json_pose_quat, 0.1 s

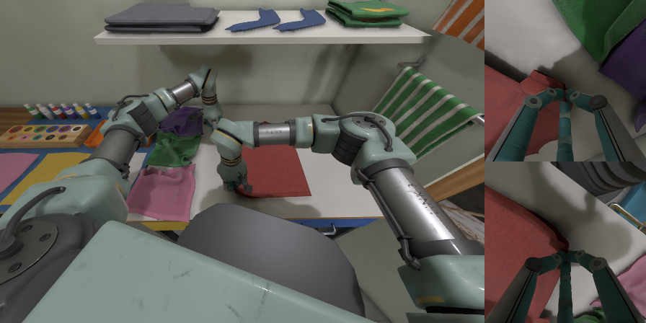R 362 145 800, 0 0 -100, -34 94 0, 2, tips 0 -6 147, 8 7 148, -9 6 147. L 613 327 800, 0 0 -100, -6 100 0, 2, tips 0 8 147, 8 -5 147, -7 -5 148. Base. Head 18 52. Camera 97 26 1313, 58 19 -79, 31 -95 0
{"right": {"position": [0.362, 0.145, 0.800], "rotation": [0.001, 0.173, -0.985, 0.000], "gripper": 0.002, "thumb": [0.000, -0.006, 0.147], "index": [0.008, 0.007, 0.148], "middle": [-0.009, 0.006, 0.147]}, "left": {"position": [0.613, 0.327, 0.800], "rotation": [0.001, -0.032, 0.999, -0.002], "gripper": 0.002, "thumb": [0.000, 0.008, 0.147], "index": [0.008, -0.005, 0.147], "middle": [-0.007, -0.005, 0.148]}, "base": [0.000, 0.000, 0.000], "head": [0.314, 0.908]}

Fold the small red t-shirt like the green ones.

{"right": {"position": [0.363, 0.144, 0.800], "gripper": 0.025, "thumb": [0.000, 0.017, 0.132], "index": [-0.019, -0.011, 0.126], "middle": [0.019, -0.011, 0.125]}, "left": {"gripper": 0.027, "thumb": [0.000, -0.015, 0.132], "index": [-0.021, 0.012, 0.125], "middle": [0.022, 0.013, 0.124]}, "base": [-0.003, 0.007, 0.001], "head": [0.311, 0.908]}
